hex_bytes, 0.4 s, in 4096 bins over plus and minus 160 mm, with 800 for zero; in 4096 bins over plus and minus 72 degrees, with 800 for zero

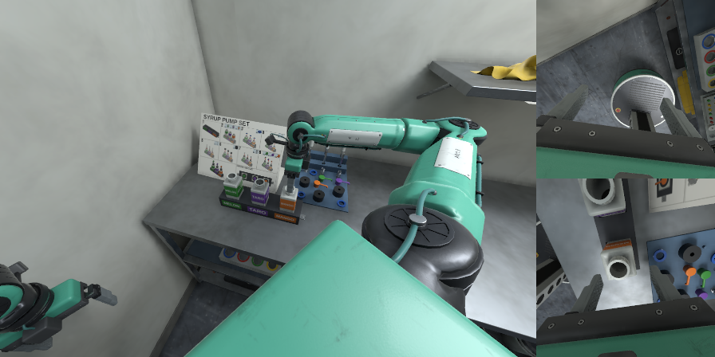R 86 448 446, 0 100 0, 29 0 96, 72. L -423 513 65, 0 100 0, 77 0 64, 110. Base. Head -40 44. Camera 632, 0 70 72, 100 0 0

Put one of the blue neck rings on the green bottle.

6BFB409907FE8037F185C7FE8047FE800800800000800800800800800
